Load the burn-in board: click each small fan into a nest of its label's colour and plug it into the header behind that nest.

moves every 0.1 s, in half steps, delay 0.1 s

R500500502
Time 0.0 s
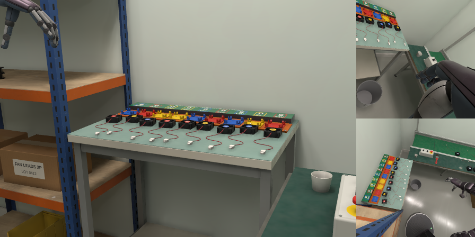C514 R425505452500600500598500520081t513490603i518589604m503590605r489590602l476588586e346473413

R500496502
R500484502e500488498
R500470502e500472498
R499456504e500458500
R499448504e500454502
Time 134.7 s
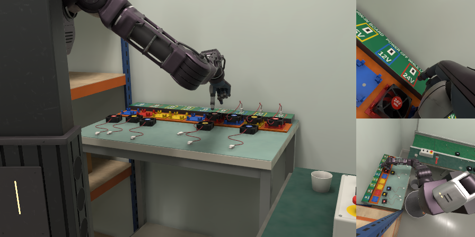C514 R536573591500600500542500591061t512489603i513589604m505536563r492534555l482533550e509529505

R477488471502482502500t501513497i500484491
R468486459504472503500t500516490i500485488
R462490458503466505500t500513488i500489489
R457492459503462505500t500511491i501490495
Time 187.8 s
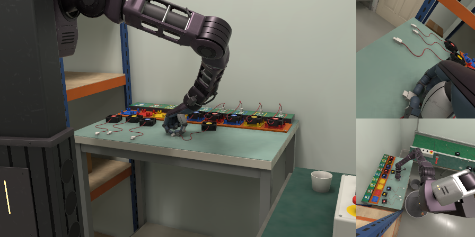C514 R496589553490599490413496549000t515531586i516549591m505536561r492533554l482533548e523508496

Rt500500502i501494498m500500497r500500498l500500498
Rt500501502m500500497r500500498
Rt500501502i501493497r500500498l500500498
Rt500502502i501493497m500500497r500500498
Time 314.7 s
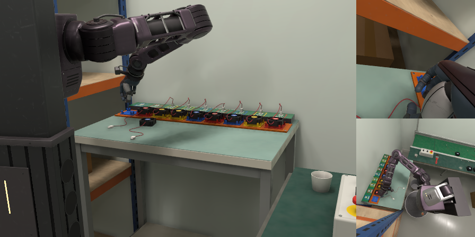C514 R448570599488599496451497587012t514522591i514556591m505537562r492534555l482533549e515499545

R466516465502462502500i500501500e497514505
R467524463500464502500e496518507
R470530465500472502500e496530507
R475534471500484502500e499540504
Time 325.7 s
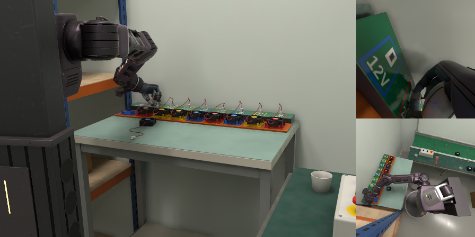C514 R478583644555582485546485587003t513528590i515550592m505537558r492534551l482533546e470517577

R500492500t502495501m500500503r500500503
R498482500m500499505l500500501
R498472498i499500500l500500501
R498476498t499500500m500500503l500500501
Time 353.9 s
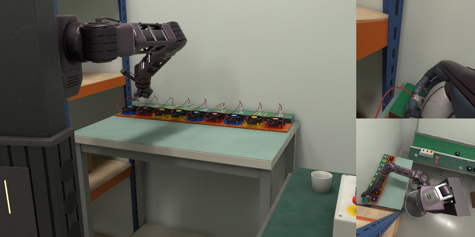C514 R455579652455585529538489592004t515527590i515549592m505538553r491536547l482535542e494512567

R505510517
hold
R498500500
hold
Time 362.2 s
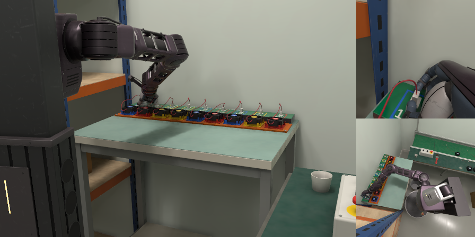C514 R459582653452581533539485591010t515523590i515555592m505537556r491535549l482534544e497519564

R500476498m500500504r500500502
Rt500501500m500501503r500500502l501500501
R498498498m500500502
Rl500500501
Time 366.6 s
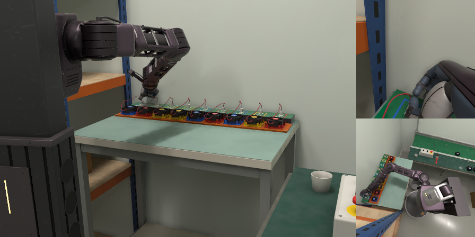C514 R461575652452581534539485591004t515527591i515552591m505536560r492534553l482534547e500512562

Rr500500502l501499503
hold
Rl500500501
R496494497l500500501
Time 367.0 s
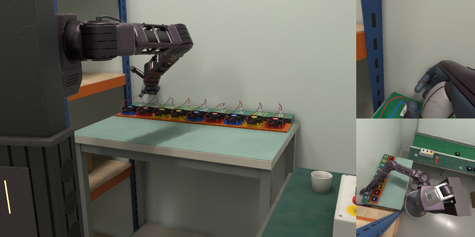C514 R462574652452581534539485591009t515524590i514555592m505536562r492534555l482533550e500512562

R493476484
R486456469
R478446447498500502500
R475446430494500501500e531444468
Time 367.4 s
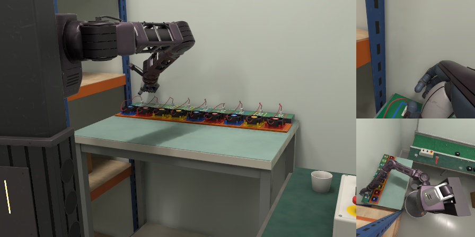C514 R460568648452581534539485591009t515524590i514555592m506536562r492534555l482533550e504507559

R472450419491500502500e529442465
R470456416489500504500e525452466
R468464414487500505500e523460466
R471468412487498505500e521464466
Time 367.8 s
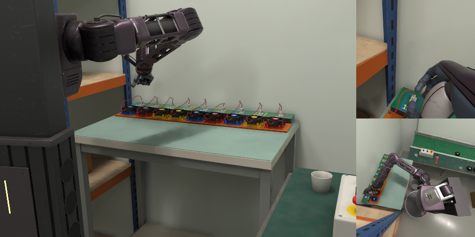C514 R455559632451582529540491591009t515524590i514555592m506536562r492534555l482533550e510497552

R472472417489498504500e519470467
R476478428491500504500e513478474
R481486445493500503500e510484480
R487490465e507492487
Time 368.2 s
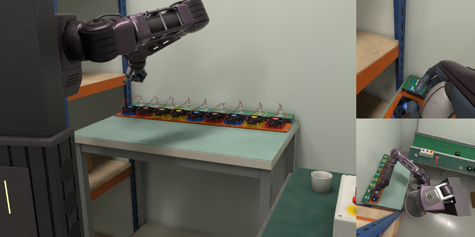C514 R450554616448582524540498592009t515524590i514555592m506536562r492534555l482533550e513492546

R491496482e504496493
Re503500496
hold
R498498502498500500500
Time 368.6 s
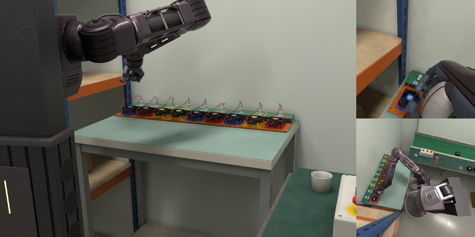C514 R449553613448582523539499592009t515524590i514555592m506536562r492534555l482533550e514492545

hold
hold
hold
R512502482
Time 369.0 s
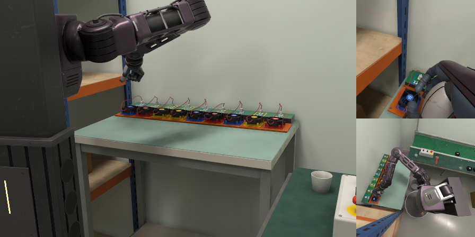C514 R449553613448582522539500592009t515524590i514555592m506536562r492534555l482533550e513491546

R528506463
R547510440500500498500e547532428
R558514426498500498500e554546405
R566516417499502496500e549548389
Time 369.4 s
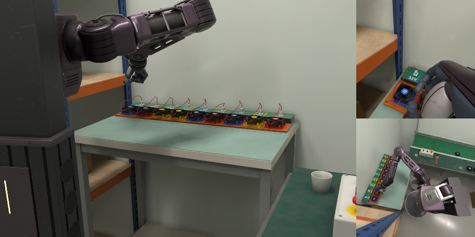C514 R456554605449583522539500592009t515524590i514555592m506536562r492534555l482533550e522497533

R568516416497502495500e544546374
R566516415497502495500e530542369
R568516414497502495500e518544359
R568518414497502493500
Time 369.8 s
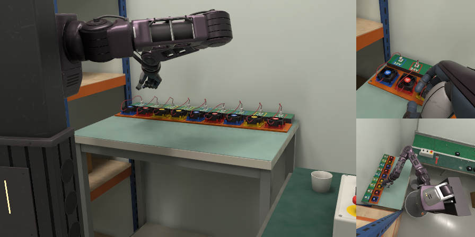C514 R470558588451585522541500591009t515524590i514555592m506536562r492534555l482533550e529506507

R568516416
R568516416497500495500
R568516418497500495500
R562514425
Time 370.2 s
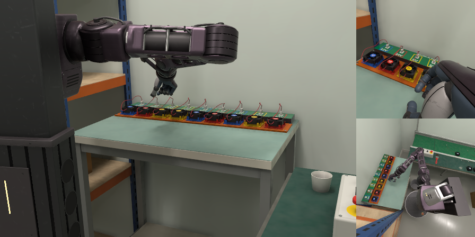C514 R485561570454586521542500591009t515524590i514555592m506536562r492534555l482533550e525514477

R554514435499502496500
R540510453
R524508470
R513504486
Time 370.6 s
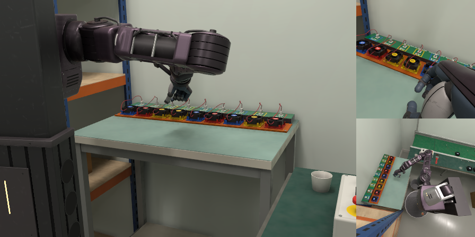C514 R495563558456587521543500590009t515524590i514555592m506536562r492534555l482533550e518514463

hold
hold
hold
hold
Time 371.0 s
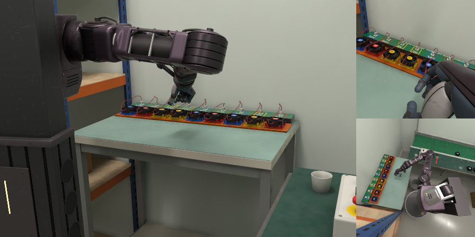C514 R496564557456588521543500590009t515524590i514555592m506536562r492534555l482533550e517514462

hold
R497502505
hold
hold
hold
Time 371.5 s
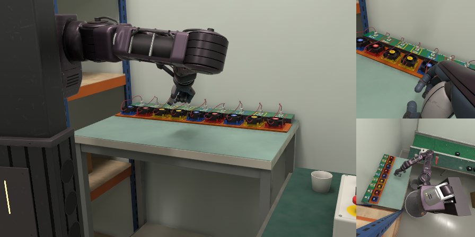C514 R496564558456588521543500590009t515524590i514555592m506536562r492534555l482533550e518514462

hold
hold
hold
hold
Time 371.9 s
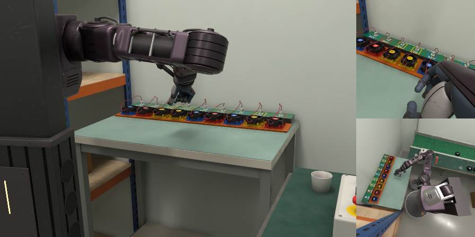C514 R496564558456588521543500590009t515524590i514555592m506536562r492534555l482533550e518514462

hold
hold
hold
hold
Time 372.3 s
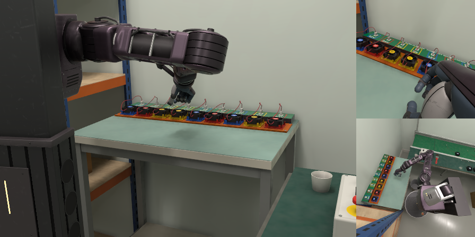C514 R496564558456588521543500590009t515524590i514555592m506536562r492534555l482533550e518514462

done
